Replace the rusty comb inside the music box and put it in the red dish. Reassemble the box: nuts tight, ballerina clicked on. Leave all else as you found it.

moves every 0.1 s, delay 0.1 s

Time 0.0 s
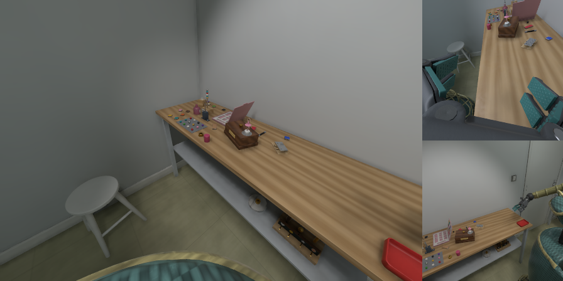C535 R611568294437547562578541548112e620493151 E559535

hold
E491500
E469500
E437500
E404500
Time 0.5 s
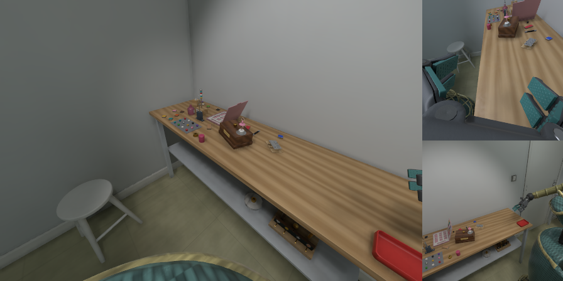C535 R606568302433547557574541553112e624493160 E555535

E377500
E362500
E359500
E371500
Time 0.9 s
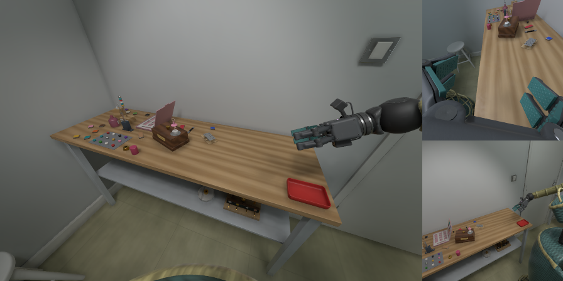C535 R553568347413547516538541583112e640493232 E525535

E394500
E428500
hold
hold
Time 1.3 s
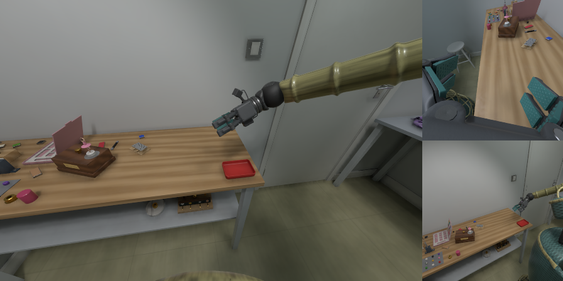C535 R496568359415547478499541591112e623493293 E500535

hold
hold
hold
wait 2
B500500504
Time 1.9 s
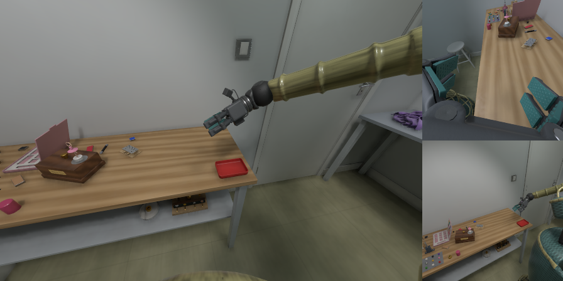C535 R492568359416547475496541591112e621493297 E498535

B500500514
R499500500 B500500529
R498500500 B500500543
R497500500 B500500555
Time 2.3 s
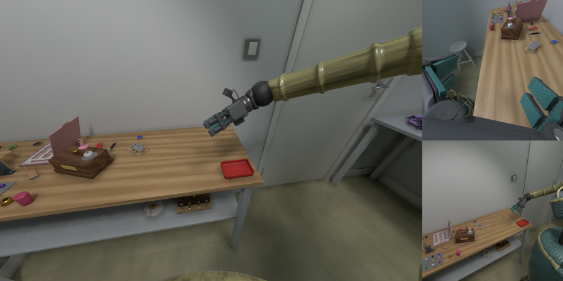C535 R492568359415547475496541591112e622493295 E498535

B500500564
B500500569
R499500500 B500500571
B500500570
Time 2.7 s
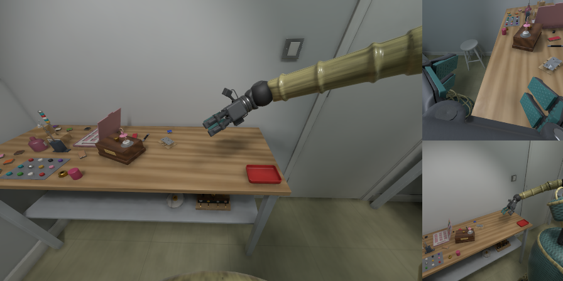C535 R491568359416547475496541591112e623493294 E498535

B500500565
B500500557
B500500545
B500500531
